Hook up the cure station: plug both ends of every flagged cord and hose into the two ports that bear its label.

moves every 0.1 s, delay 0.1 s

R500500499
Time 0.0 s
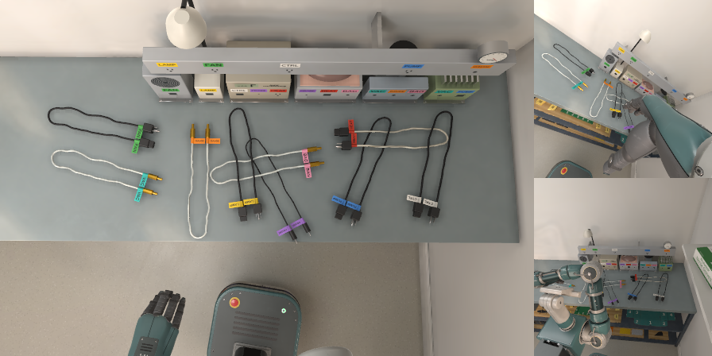C582 R448719199499600500516500599096t515488623i521606624m504606625r487607622l472604602e526666189

Rm500498500
Ri498500500m500481499r500489501l500498501
Ri496500500m500456485r500458494l502476507
Ri495500500m502444462r502436467l506446496
Rm502457456r503448447l507438468
Ri498500500m502481468r502475456l504461454
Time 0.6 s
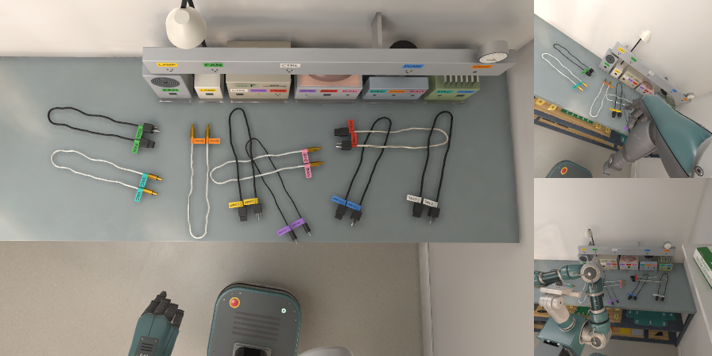C582 R448719200499600500515500599076t515488623i517605624m505553601r488551604l476564606e526666189

Rr501496478l502488462
Rm500499494
Rm500500495r500501495l501500494
R499497498
R499491498r500500498e500491500
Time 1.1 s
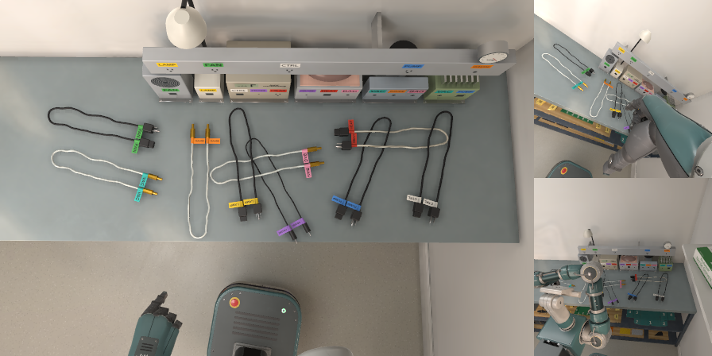C582 R448719200499600500515500599072t515488623i516605624m506544575r490540568l479539560e526666189

R499483499r500500499e500482500
R500476499e500478500
R500474499e501479500
R500476499e500479500
R500479499e500479500
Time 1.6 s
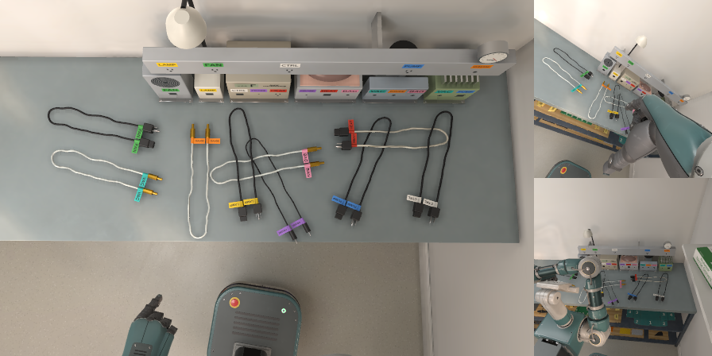C582 R448708199499600500515500599072t515488623i516605624m506544574r490540567l479539560e527657188

R500482499e500479500
R499487499e499481501
Re499490501
hold
R500500498
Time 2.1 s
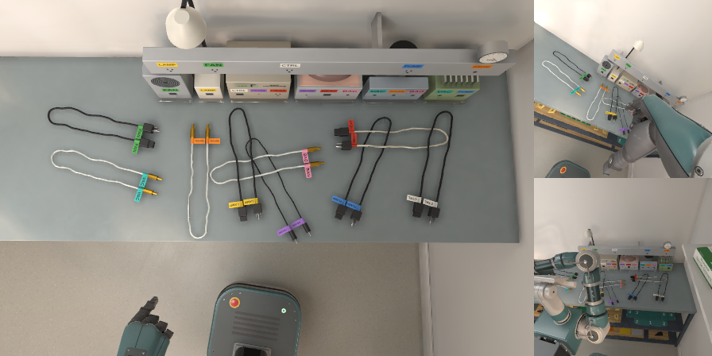C582 R448701200499600500516500599072t515488623i516605624m506544574r490540567l479539560e526648189

hold
hold
B500499501
B501495508
B503488521
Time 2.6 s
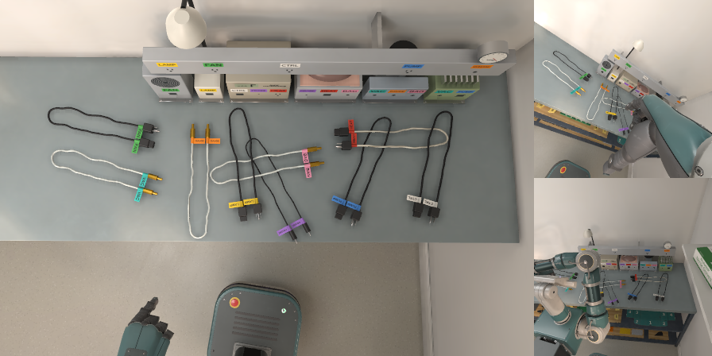C582 R448701199499600500515500599072t515488623i516605624m506544574r490540567l479539560e526648189

B506480534
B509472546
B511466556
B512462564
B514459570
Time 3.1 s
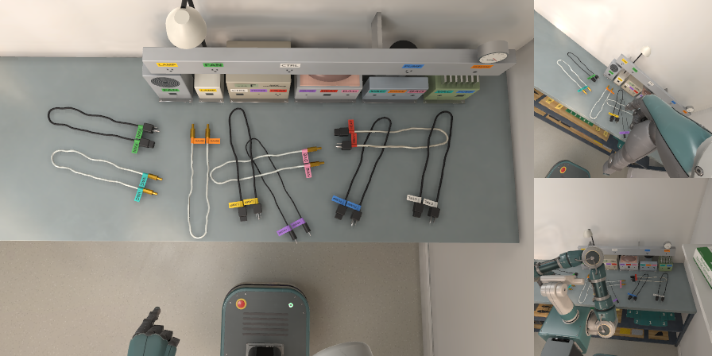C582 R452701194499600500499500600072t515488623i516605624m506544574r490540567l479539560e531648195

B515456575
B515455577
B515456576
B515457573
B514460569
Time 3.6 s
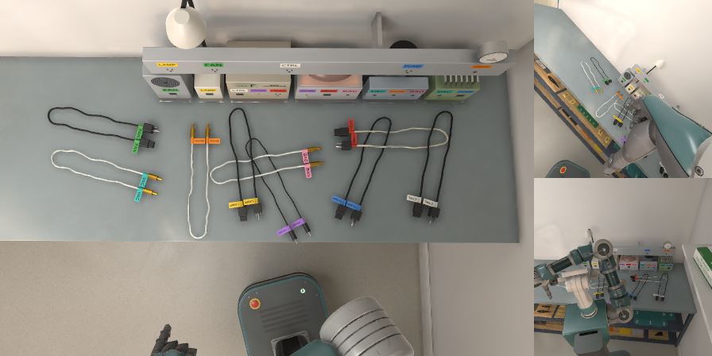C582 R462701187499600500472500596072t515488623i516605624m506544574r490540567l479539560e536648209

B512464563
B510469554
B508475543
B505482530
B503489518
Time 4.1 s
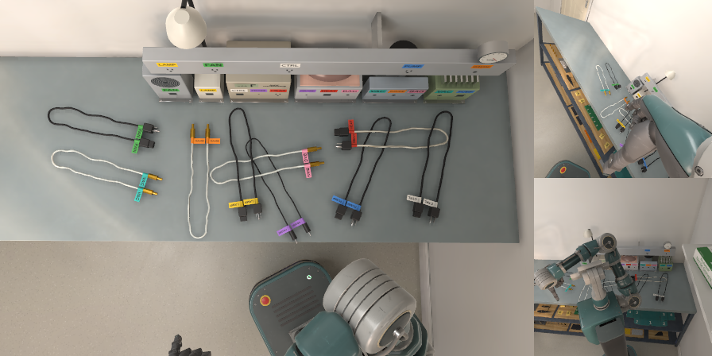C582 R469701184499600499453500588072t515488623i516605624m506544574r490540567l479539560e538648221

hold
hold
hold
hold
hold
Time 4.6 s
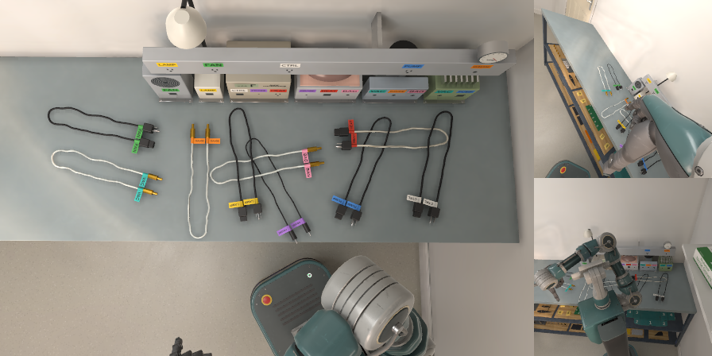C582 R470701183500600499451500587072t515488623i516605624m506544574r490540567l479539560e538648223

R505490505496495503500t500501500i500499500e516497511
R508479510492490505500t500506502i499494502e531497521
R508471514490488506500t500511501i500489501e531503530
R504470515489487506500t500515501i500485501e523511535
R501469516489486508500t500512500i500488500e521515536
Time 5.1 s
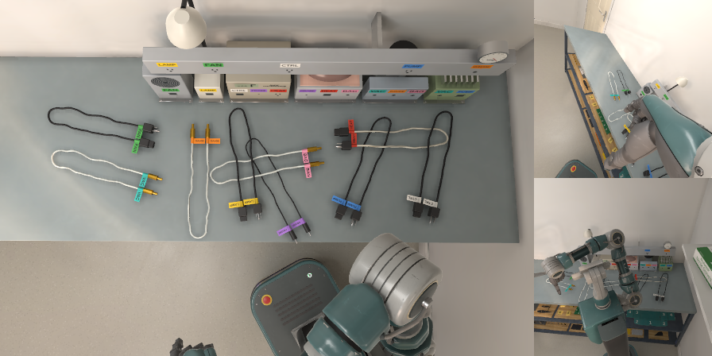C582 R472692187493599487439506579059t515496625i515596626m506544574r490540567l479539560e547648231

R501469518490486509500t500510500i500490500
R504469519492486510500t500511500i500488500
R507469521493487511500t500513500i500488500e517526535
R509469523493487512500t500511500i500490500e518528534
R510470526493487513500t500508500e522527530
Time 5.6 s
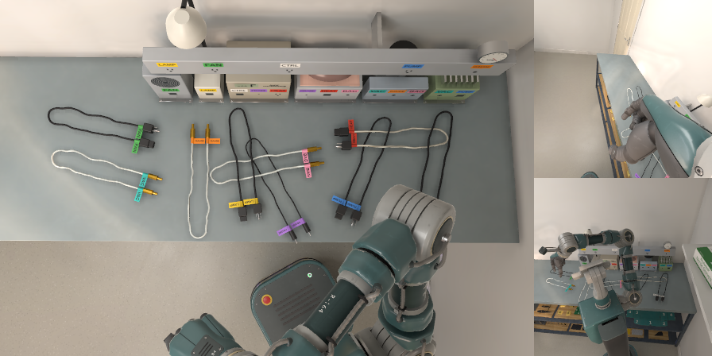C582 R474675198482593468420505559031t515514625i515578626m506544574r490540567l479539560e558658250

R512471527495488514500t500502500
R515472528496489515500t500502500
R518473530497490516500t500503499i500494499m500500499r500500499
R521475532497491516500t500501500i499500500m501500500
R525478534498492517500m500500501
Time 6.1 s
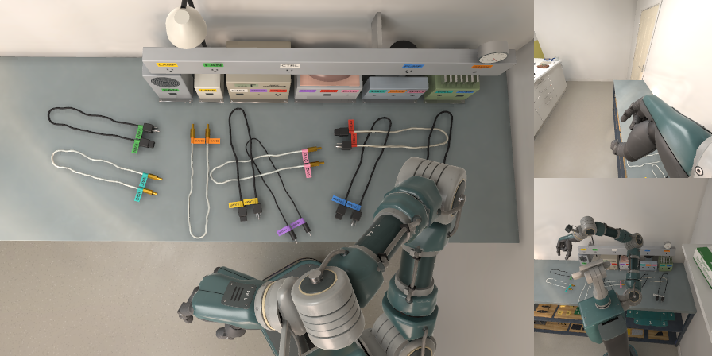C582 R481659215465583455410485541022t515521624i516572625m506544574r490540566l479539560e571673264

R527480535499493517500m500500501
R531483535500494518500e533536512
R534486535501495518500e536537509
R538490534502496518500
R541494532503497517500
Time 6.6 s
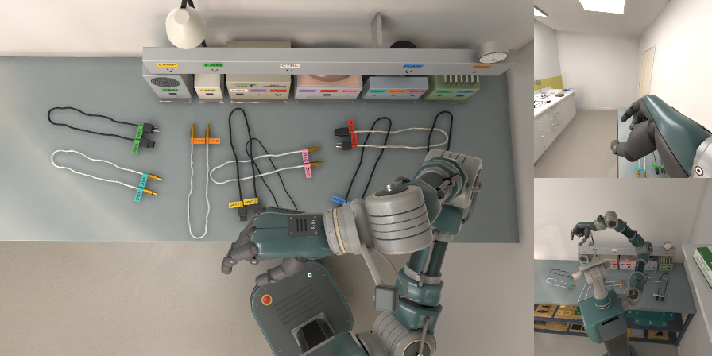C582 R498649235446568450416456531024t515520625i515574626m506543575r490540566l479539560e588692272

R543499529504498516500
R545503524505499515500
R548510516506499513500
R549516509508498511500e543537483
R547522500510497508500
